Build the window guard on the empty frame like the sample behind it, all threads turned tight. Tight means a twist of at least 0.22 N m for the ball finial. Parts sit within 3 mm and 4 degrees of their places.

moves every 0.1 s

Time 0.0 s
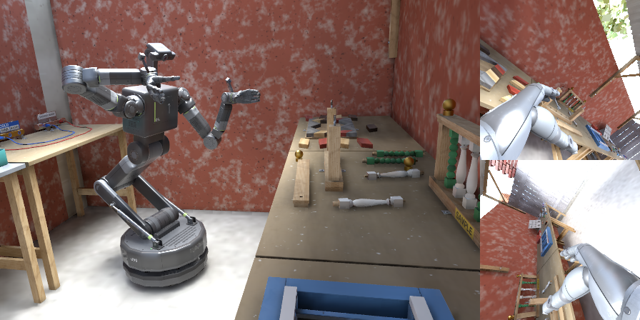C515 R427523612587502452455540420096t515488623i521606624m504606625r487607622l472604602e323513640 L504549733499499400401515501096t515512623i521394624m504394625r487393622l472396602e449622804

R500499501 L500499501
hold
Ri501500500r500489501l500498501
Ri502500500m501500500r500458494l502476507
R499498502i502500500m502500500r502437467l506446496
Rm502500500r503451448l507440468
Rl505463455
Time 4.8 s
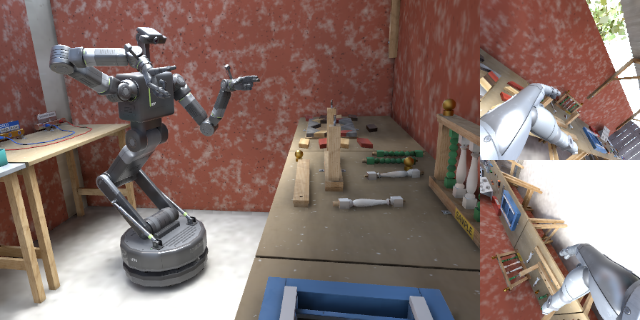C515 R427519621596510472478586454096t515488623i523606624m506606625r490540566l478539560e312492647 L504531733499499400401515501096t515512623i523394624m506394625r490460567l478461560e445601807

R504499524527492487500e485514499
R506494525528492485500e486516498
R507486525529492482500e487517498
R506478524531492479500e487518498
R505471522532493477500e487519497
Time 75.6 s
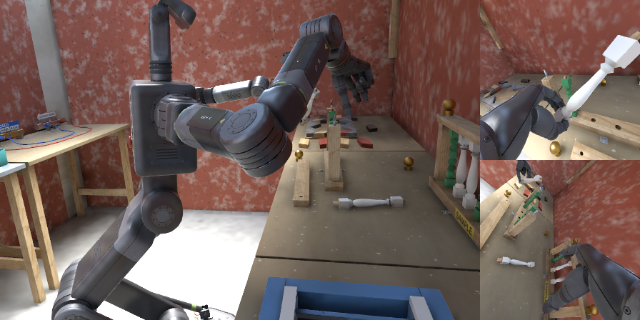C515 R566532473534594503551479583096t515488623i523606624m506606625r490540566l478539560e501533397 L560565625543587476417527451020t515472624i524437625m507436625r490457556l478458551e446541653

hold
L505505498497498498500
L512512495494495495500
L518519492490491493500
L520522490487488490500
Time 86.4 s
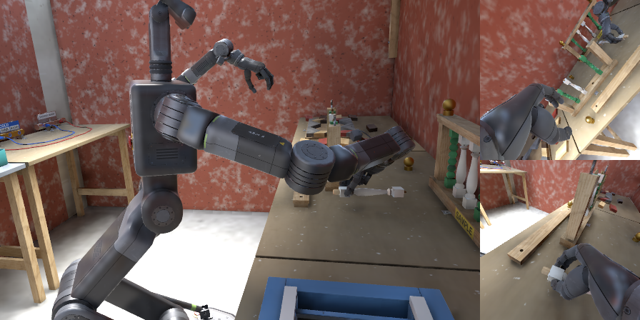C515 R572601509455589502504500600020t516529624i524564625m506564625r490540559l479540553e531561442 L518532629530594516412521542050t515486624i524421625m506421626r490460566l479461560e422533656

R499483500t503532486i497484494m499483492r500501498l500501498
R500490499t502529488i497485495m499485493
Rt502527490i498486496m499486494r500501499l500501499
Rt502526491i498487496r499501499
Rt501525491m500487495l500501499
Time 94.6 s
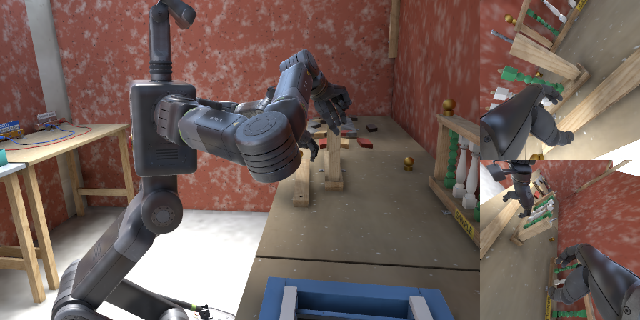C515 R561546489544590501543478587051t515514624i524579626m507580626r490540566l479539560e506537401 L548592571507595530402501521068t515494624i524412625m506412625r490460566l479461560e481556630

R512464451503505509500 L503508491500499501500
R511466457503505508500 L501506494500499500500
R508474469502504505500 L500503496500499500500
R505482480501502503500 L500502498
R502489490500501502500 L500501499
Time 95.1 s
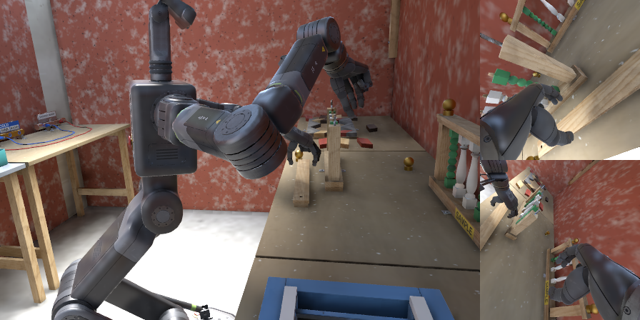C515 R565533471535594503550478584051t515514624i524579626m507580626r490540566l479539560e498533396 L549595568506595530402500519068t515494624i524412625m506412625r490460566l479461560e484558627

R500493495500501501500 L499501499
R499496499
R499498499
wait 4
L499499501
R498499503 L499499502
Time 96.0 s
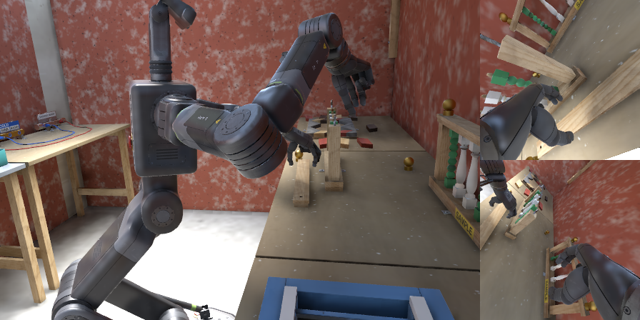C515 R565532470534594503551479583051t515514624i524579626m507580626r490540566l479539560e498533396 L549595567506595530402500520068t515494624i524412625m506412625r490460566l479461560e484558627

hold
hold
hold
L499509503500500501500
L499520506
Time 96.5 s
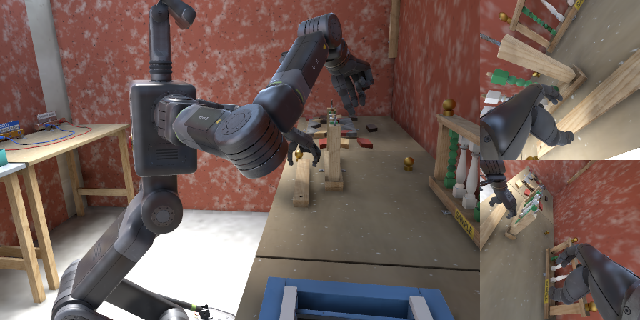C515 R565532470534594503551479583051t515514624i524579626m507580626r490540566l479539560e499533396 L549596568506595530402500520068t515494624i524412625m506412625r490460566l479461560e483559627

L499527507
L499525506
L499522504
L499519503
L499512502e498502500
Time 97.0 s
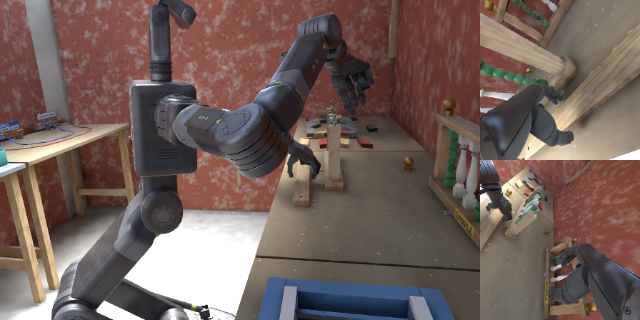C515 R565532471534594503551479583051t515514624i524579626m507580626r490540566l479539560e499533396 L549609570505595530402499519068t515494624i524412625m506412625r490460566l479461560e480565627

hold
hold
hold
hold
R499498501 Lt500493500i500506500m500506500
Lt500487500i500511500m500511500
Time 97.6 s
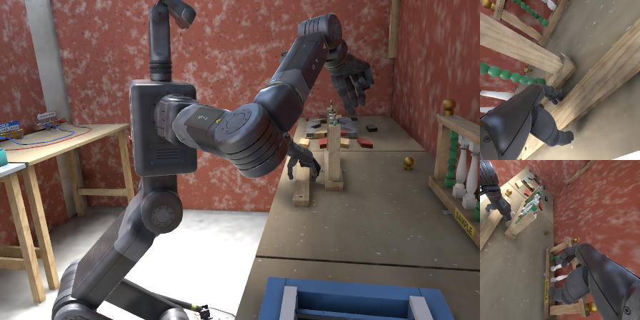C515 R565532470534594503551479583051t515514624i524579626m507580626r490540566l479539560e498533396 L549610570505595530402499519065t515493624i524413625m506413626r490460566l479461560e480564628

Lt500487500i500512500m500512500
Lt500499500i500501500m500501500
Lt501488498i499505499m500505498r500500499l500500499
Lt502470492i499514497m500514495r500500497l500500497
Lt504455484i498523495m499522493l501500497
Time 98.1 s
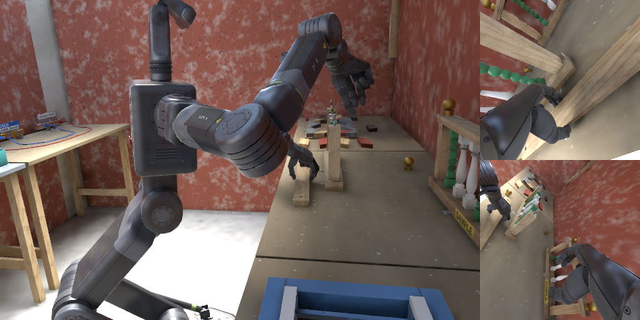C515 R565532470534594503551479583051t515514624i524579626m507580626r490540566l479539560e499533396 L549610570505595530402499519045t515482624i523422625m506422625r490460565l478461559e480564628

Lt504457484r500500497
L499494501t504455482i498525494m499524492r500500497l501499498
L499486501l500500498
L500477501t504458484i498524495m500523493r500500497l500500498
L499472500t504461486i498521495m500520494l500500498
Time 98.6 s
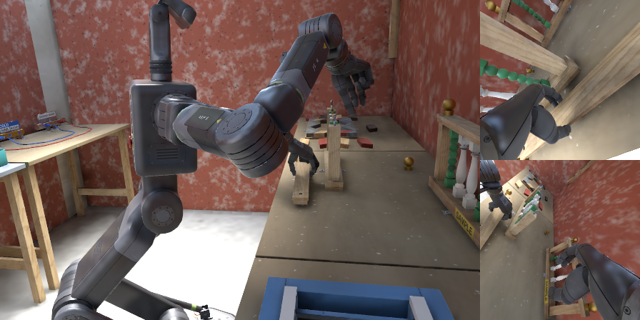C515 R565532471534594503551479583051t515514624i524579626m507580626r490540566l479539560e499533396 L549605571505595530402499520044t515482624i524423625m507423625r490460560l479460554e480563628

L499471500t503466489i498518496m499517495r500499497l500499498
L499475500t502471492i499515497m499515496l500499498
L499481500t502475494i499513498m499513497r500499498l500499498
L499490500t501477495i499512498m500512497l500499498
Lt501478495i499511498m500511497r499499499
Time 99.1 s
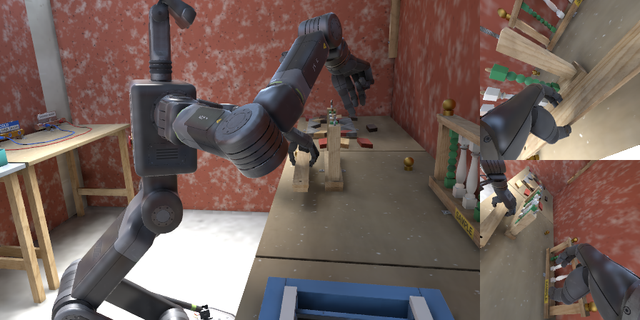C515 R565532470534594503551479583051t515514624i524579626m507580626r490540566l479539560e499533396 L549596570505595530402499520045t515482624i524423625m506423625r490459557l478459552e482558628

hold
Lt502472493i499514497m499514496r500499499
L499496501t503465489i498518496m499517495r500498499
L500487506t503463488i498519496m499519494
L502474512
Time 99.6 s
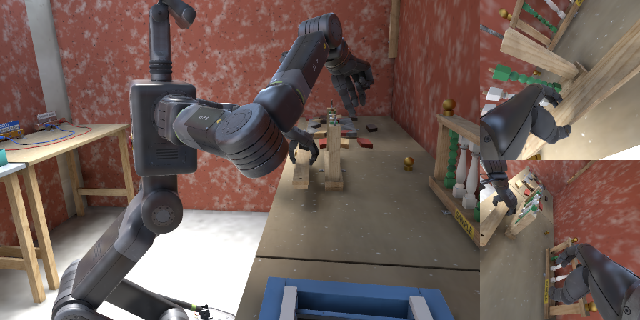C515 R565532470534594503551479583051t515514624i524579626m507580626r490540566l479539560e499533396 L550594572505595530402499519044t515482624i524423625m507423625r490457556l478458551e482558629

L505459519e498477511
L507447523500501499500t503464489i498518496m499518495e499470511
L511440524500502499500t503466490i498517496m499516495e500467509
L514437522t503468491i498516497m499515496
L519437520500501500500t502470492i499515497m499514496
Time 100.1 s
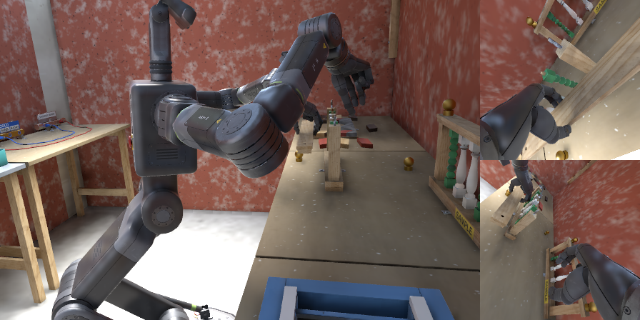C515 R565532471534594503551479583051t515514624i524579626m507580626r490540566l479539560e499533396 L555570582507595530402500521044t515482624i523423625m506423625r490457556l478458551e482544633

L522438519500501499500t502471492i499514497
L527441519500501499500t502472493
L531445520m500513497
L535456522499500500500
L537468524m500513496
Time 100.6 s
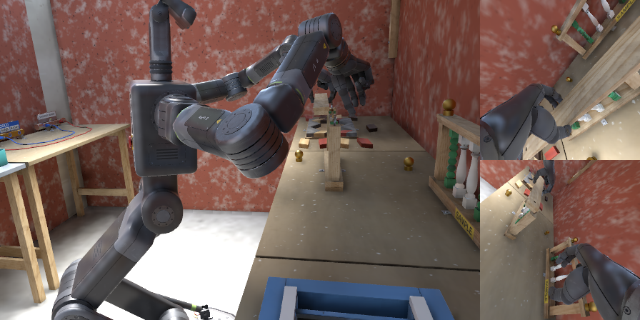C515 R565532470534594503551479583051t515514624i524579626m507580626r490540566l479539560e499533396 L573541592507595529403500522044t516482624i524423625m506423625r490457556l478458551e489529627

L532485523499499500500t501471492m500514496
L525496520500499500500e509491488
L516503515500499500500t502469491i499516497m499515495e505496493
L509503511500499500500t502468491
L504502506
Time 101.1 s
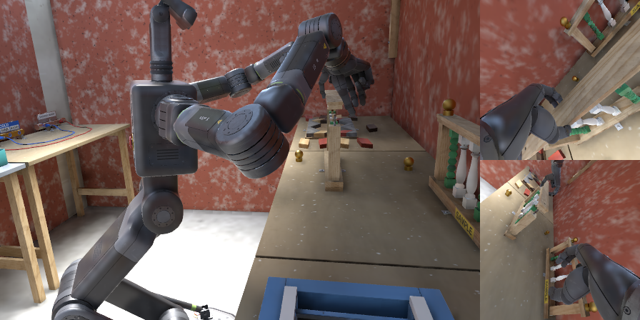C515 R565532471534594503551479583051t515514624i524579626m507580626r490540566l479539560e499533396 L583540599505596529402499521044t516482624i524423625m506423625r490457556l478458551e493525621

L502501504
L500500502
hold
hold
L499498501
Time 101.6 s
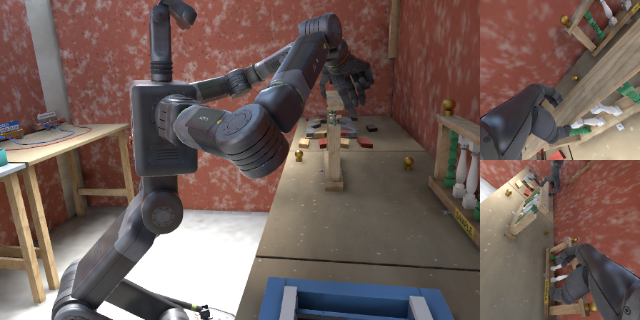C515 R565532471534594503551479583051t515514624i524579626m507580626r490540566l479539560e499533396 L584541600505596529402499521044t516482624i524423625m506423625r490457556l478458551e493525621

hold
hold
L498500500501501501500
L498502499502501502500
L499504499
L499504500
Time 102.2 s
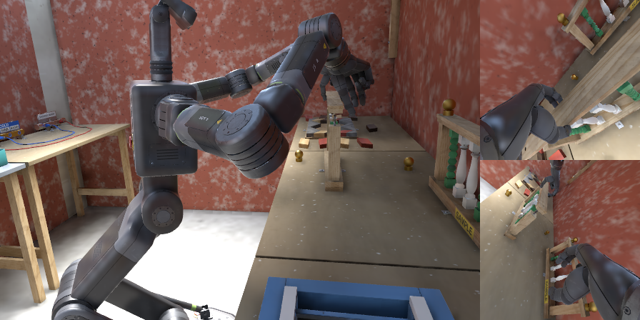C515 R565532471534594503551479583051t515514624i524579626m507580626r490540566l479539560e499533396 L584542600504595531402497522044t516482624i524423625m506423625r490457556l478458551e493525620

L498503500
L498502501
L498502501
L498503501
L498503500
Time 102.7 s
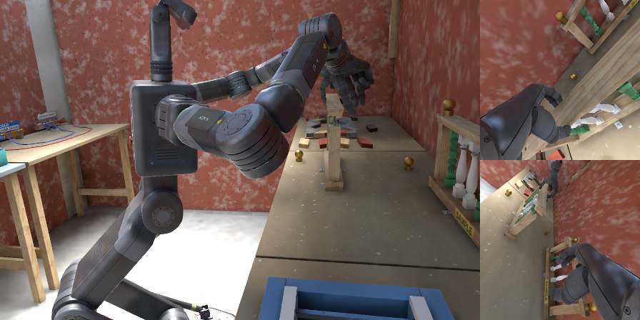C515 R565532471534594503551479583051t515514624i524579626m507580626r490540566l479539560e499533396 L584545600504595530402497522044t516482624i524423625m506423625r490457556l478458551e493527621

L499503500500501500500
L499502500
L498501501
hold
hold
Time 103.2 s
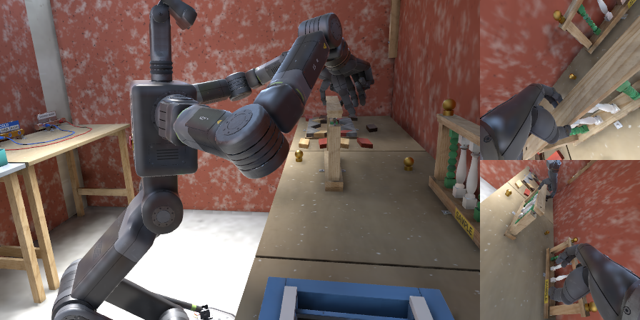C515 R565532471534594503551479583051t515514624i524579626m507580626r490540566l479539560e499533396 L584547600504595531403497522044t516482624i524423625m506423625r490457556l478458551e493528621

hold
L499500500
L499503500
L499506500
L498507501
L498507500
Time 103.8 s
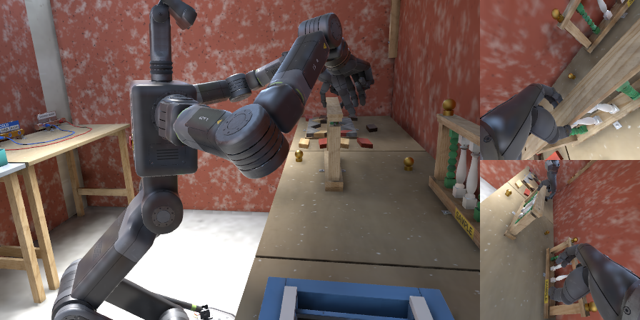C515 R565532470534594503551479583051t515514624i524579626m507580626r490540566l479539560e499533396 L584549600504595531403497522044t516482624i524423625m506423625r490457556l478458551e493530621

L498506500
L499505500
L499504501
L498504500
L498503500
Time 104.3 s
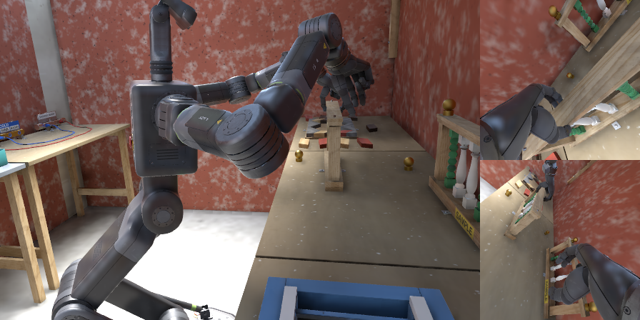C515 R565532471534594503551479583051t515514624i524579626m507580626r490540566l479539560e499533396 L584553600504595531403497522044t516482624i524423625m506423625r490457556l478458551e492532622

L498502500
L499500501
hold
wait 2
R500501503t500498500i499502499m500502499 Lt500483497i499508499m500507499
R502502506 Lt500499500i500500501m500500501
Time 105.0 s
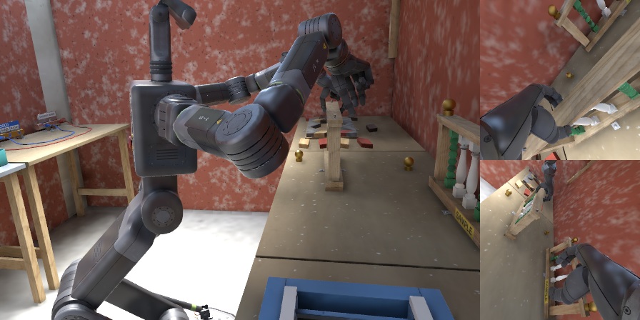C515 R565532471534594503551479583051t515514624i524580626m507580626r490540566l479539560e499533396 L584554600504595530403497522044t515483624i524423625m506423625r490457556l478458551e492533622

R505504510501501500500 Lt500501500i500499500m500499500
R506505512502501500500e505501503 Lt500501500i500499500m500499500
R508507513e506500504 Lt500501499i500498499m500498499
R508507514502500500500 L498496500t500502500i500497500m500497500
R510509517503500501500 L498487499t500505500i500496500m500496500r500502504l500501503
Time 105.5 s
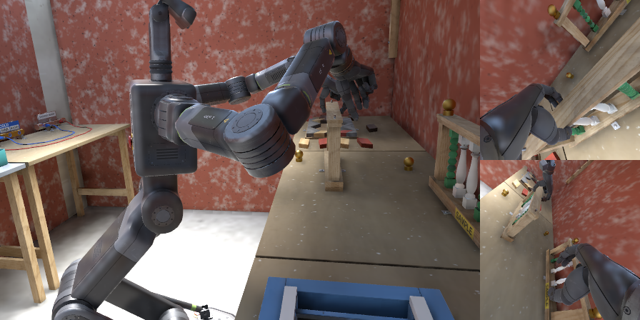C515 R569535475534594504552477582054t515512624i523581625m507582625r490540566l479539560e502534399 L584554600504595531403497522050t515486624i524421625m506421625r490457556l478458551e492532622

R512510518503501501500 L498478497t500503500i500498500m500498500r500501503
R513510519503501500500 L496475497499501499500t500501500r500502507l501502506
R512510518503501500500 L492477498499503498500t500499500i500501500r500500504
R510509517503500500500 L479480502497506497500r500500504l500500503
R509508515502500500500 L464482505495509496500r500500502l500500502e474504530
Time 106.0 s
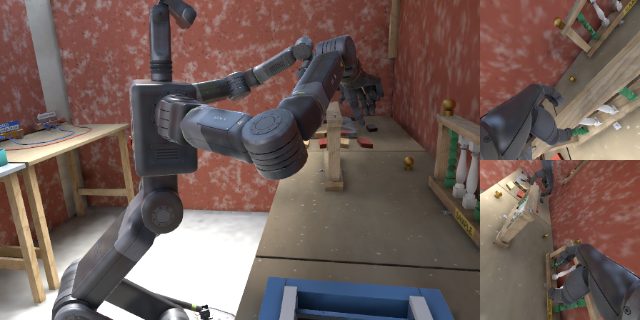C515 R576541485533594510553473580054t515512624i523581625m507582625r490540566l479539560e509537403 L581543598507596528404500527055t515488624i524419625m506418625r490459563l479460557e491529624

R507506513502500500500 L449486507494511495500r500500502l500500502e461510540
R506505511502501500500 L443491507493512494500e454514541
R505504508 L450496504494510495500r500501501e459515532
R504503506501500499500 L462500502496507497500r500501501
L480501500498504499500
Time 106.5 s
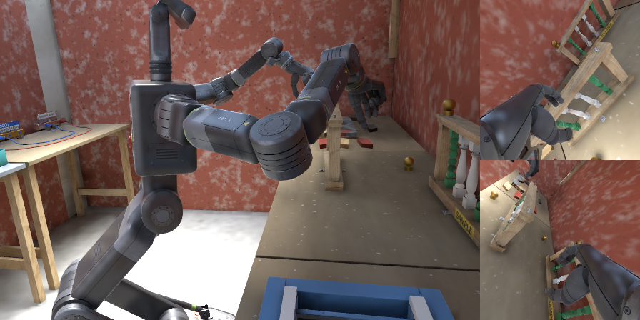C515 R580544490533594512554471579054t515512624i523581625m507582625r490540566l479539560e512539406 L558539601520597517410511542055t515488624i524419625m506418625r490459565l478461559e472534642

hold
hold
R499499500 L498499500
hold
B503502500
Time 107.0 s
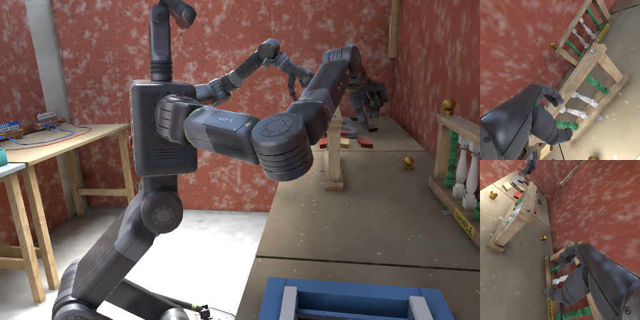C515 R581545490533594512553471579054t515512624i523581625m507582625r490540566l479539560e512539406 L557540602520597516411511543055t515488624i524419625m506418625r490460566l478461559e471535643

L499499500 B511507500
B523514501
B535521502
B545528502
B552533502
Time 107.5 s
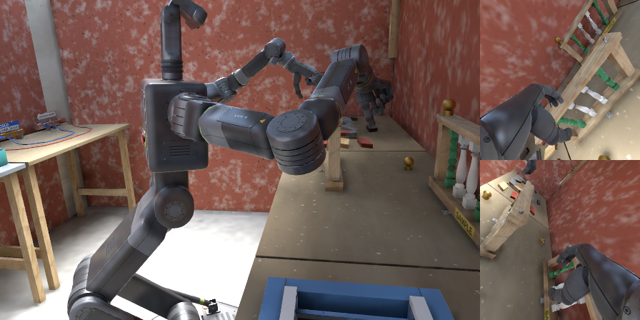C515 R588544499534593513553470579054t515512624i523581625m507582625r490540566l479539560e523539418 L563539610520597516410511543055t515488624i524419625m506418625r490460566l478461559e480535654

B556535502
B556535503
B553533503
B548530502
B540525501
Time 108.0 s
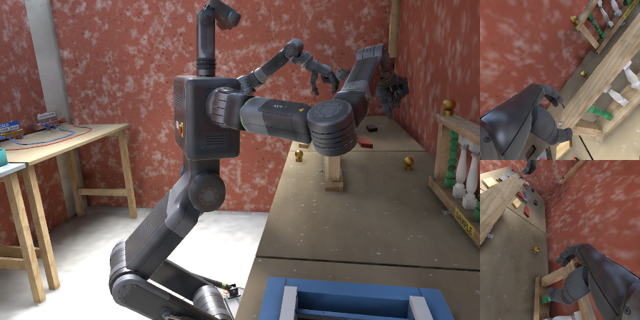C515 R612545528533594513552471580054t515512624i523581625m507582625r490540566l479539560e545539443 L587540639519597516410511542055t515488624i524419625m506418625r490460566l478461559e500535679

B529518501
B517511501
R496498496501500500500
hold
hold
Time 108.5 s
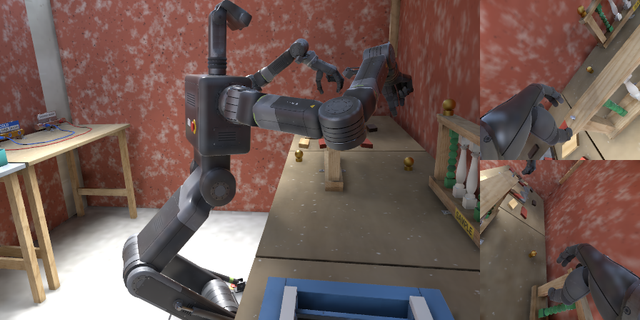C515 R618545535533594513552470580054t515512624i523581625m507582625r490540566l479539560e551539450 L592540647520597516410511542055t515488624i524419625m506418625r490460566l478461559e506535687

hold
hold
hold
hold
hold
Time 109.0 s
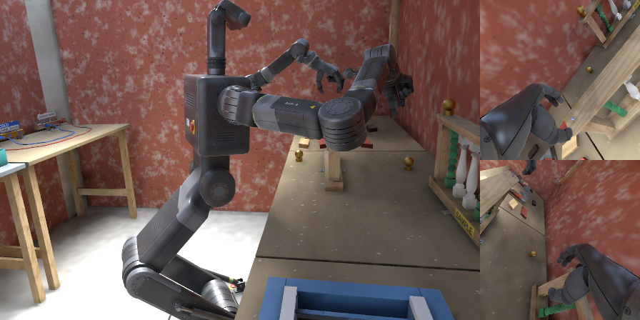C515 R618545536532594513552471580054t515512624i523581625m507582625r490540566l479539560e551539450 L593540646519597516410511542055t515488624i524419625m506418625r490460566l478461559e506535686

hold
hold
R505506508501500500500 L489501501500502500500
R511513518503499500500 L477504501500503499500
R518523530506499501500 L463510502500506498500
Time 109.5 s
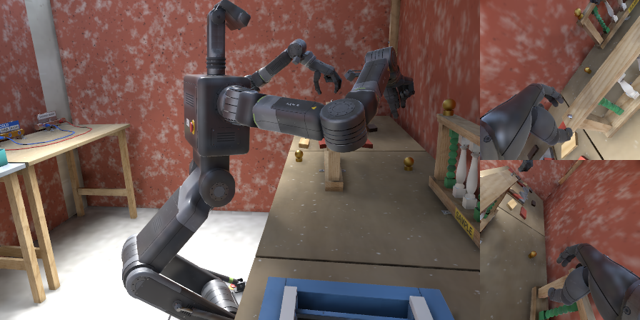C515 R621548538532593515552469580054t515512624i523581625m507582625r490540566l479539560e553540452 L589541646520597516411511544054t515488624i524419625m506418625r490460566l478461559e503536688

R522528538508499501500 L455517501499508497500
R525533543509500500500 L454528499499509496500
R526534544510500500500 L456538495499509495500
R526537544510501500500 L462546492498508495500
R525537544510502500500 L468549492497507496500
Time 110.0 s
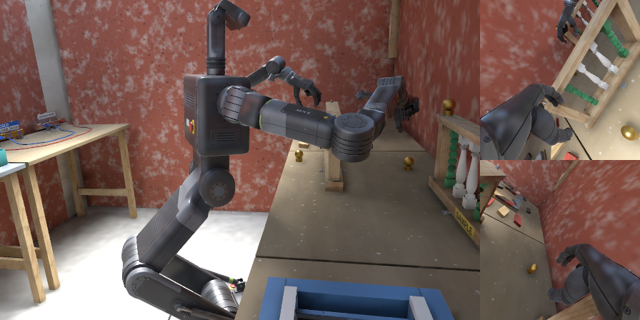C515 R633562557531591528552459575054t515512624i523581625m507582625r490540566l479539560e562552466 L570554646529595512418518555054t515488624i524419625m506418625r490460566l478461559e477545697

R525538545510503499500 L472552491497505497500
R525538544510503498500 L476552491497504497500
R525538542508504497500 L479550491497503498500
R523534536507505497500 L482544493497503499500
R518526527505504498500 L487532495497502500500
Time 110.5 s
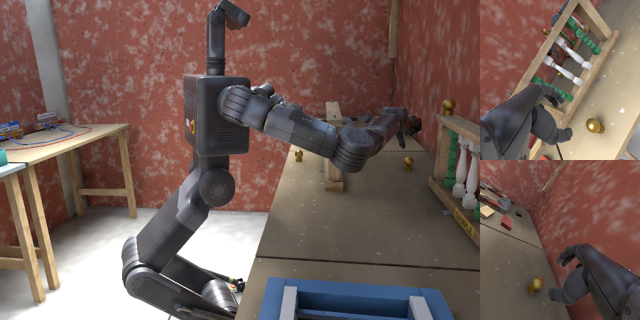C515 R648583581536584541555446564054t515512624i523581625m507582625r490540566l479539560e568565487 L556582642534594503424525560054t515488624i524419625m506418625r490460566l478461559e457547698

R512517517503503498500 L491520496498502500500
R507508509502502498500 L495510497
R504505504 L497505498
L498501499
L499500499
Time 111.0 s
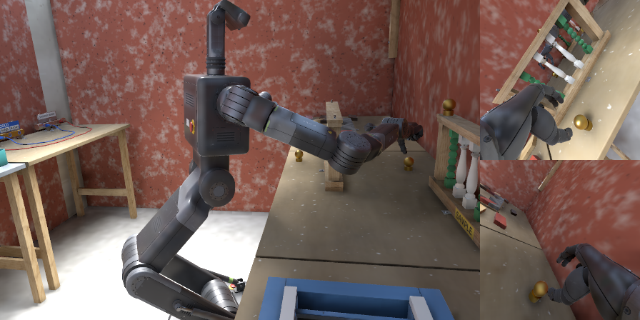C515 R653589586538582542555443561054t515512624i523581625m507582625r490540566l479539560e568568493 L554588641534594501425526561054t515488624i524419625m506418625r490460566l478461559e454547698

hold
hold
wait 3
R500499498 L500498498
hold
L500498498
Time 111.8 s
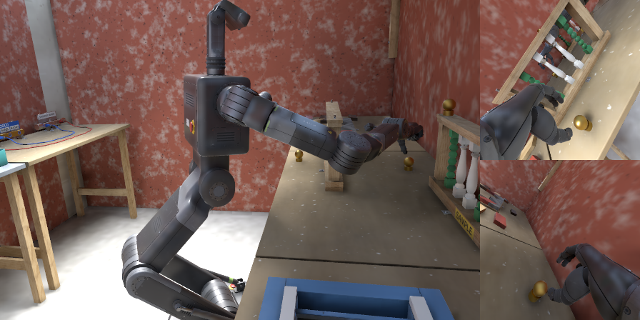C515 R653589586539582542555443561054t515512624i523581625m507582625r490540566l479539560e568568493 L554588641534594501425526561054t515488624i524419625m506418625r490460566l478461559e455547698

hold
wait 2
R502507501e501499503 L501508499
R504516503e501501507 L502517499
R505524506e500504511 L503525499e504507499
R505526507e500505513 L503527499
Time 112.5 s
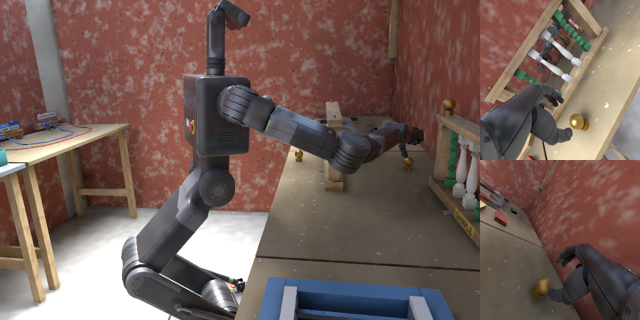C515 R654595587538582542555443561054t515512624i523581625m507582625r490540566l479539560e569568496 L555594641534594501425526561054t515488624i524419625m506418625r490460566l478461559e456549697

R505525505500501500500e500504513 L504525500
R504520504 L503522499
R503516503 L503518500500500499500
R502515503 L502516499
R502509501 L501509499
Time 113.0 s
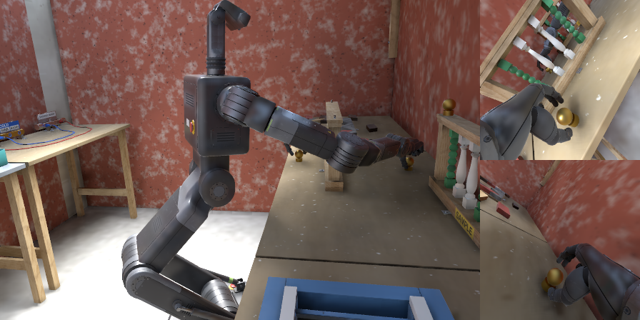C515 R657606590539582542556443560054t515512624i523581625m507582625r490540566l479539560e569570501 L557606641534594501425527561054t515488624i524419625m506418625r490460566l478461559e458554696

hold
hold
hold
Rt500506500i500494500m500495500 Lt500494500i500506500m500505500
Rt500512500i500489500m500489500 Lt500489500i500511500m500511500
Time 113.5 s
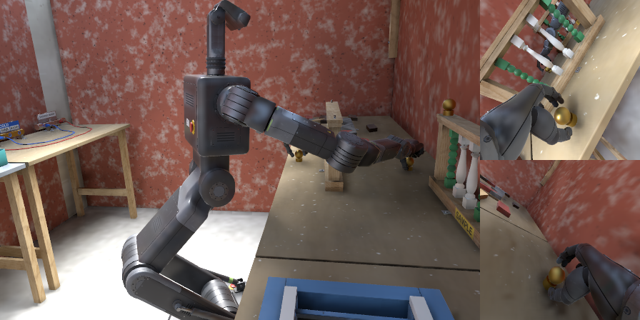C515 R657607590539582542556443560048t515515624i523578625m507579625r490540566l479539560e569570502 L557607641535594501425527561048t516485624i524423625m506421625r490460566l478461559e458555696

Rt500512500i500488500m500488500 Lt499488500i500512500m500512500
Rt500504500i500499500m500499500 Lt500496500i500502500m500502500
Rt501507499i500498500m500498500r500500499l500501499 Lt501482496i499508498m500507498r500500498l501500499
Rt501508498i500496499m500497499r500500498l500501498 Lt503468488i498516495m500514494r500500497l501500497
Rt501509498i500494499r500500497 Lt502474491i498514496m500513495
